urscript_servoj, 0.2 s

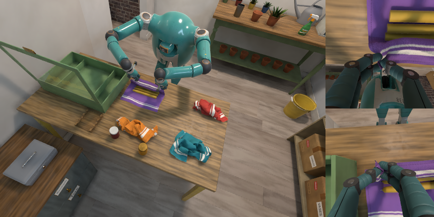R joints 99 49 -70 81 109 -104 -34, 471 -130 85, -44 1 -90, 0 100 2, 0, tips 0 -5 146, 12 6 147, -12 6 147. L joints 104 45 -75 82 -67 99 -29, 461 89 88, -43 -1 -90, 2 -100 1, 0, tips 0 9 145, 12 -3 146, -12 -2 146. Torso joints 417. Base. Camera 1294 332 1021, -56 -14 -81, -37 92 9
servoj([1.7331, 0.8467, -1.2181, 1.4121, 1.9049, -1.8072, -0.5981]) # right
rq_move(255) # right
set_thumb([0.000, -0.005, 0.146]) # right
set_index([0.012, 0.006, 0.147]) # right
set_middle([-0.012, 0.006, 0.147]) # right
servoj([1.8167, 0.7880, -1.3169, 1.4245, -1.1737, 1.7240, -0.5047]) # left
rq_move(255) # left
set_thumb([0.000, 0.009, 0.145]) # left
set_index([0.012, -0.003, 0.146]) # left
set_middle([-0.012, -0.002, 0.146]) # left
set_torso([0.417])
set_base([0.000, 0.000, 0.0000])

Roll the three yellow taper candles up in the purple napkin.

servoj([1.7639, 0.7736, -1.2853, 1.2313, 1.9361, -1.8440, -0.7069]) # right
set_thumb([0.000, 0.016, 0.133]) # right
set_index([0.012, -0.013, 0.138]) # right
set_middle([-0.012, -0.012, 0.138]) # right
servoj([1.8096, 0.7205, -1.3308, 1.2533, -1.1585, 1.7825, -0.6021]) # left
rq_move(254) # left
set_thumb([0.000, -0.013, 0.134]) # left
set_index([0.012, 0.011, 0.138]) # left
set_middle([-0.012, 0.012, 0.138]) # left
set_base([0.000, 0.000, -0.0001])
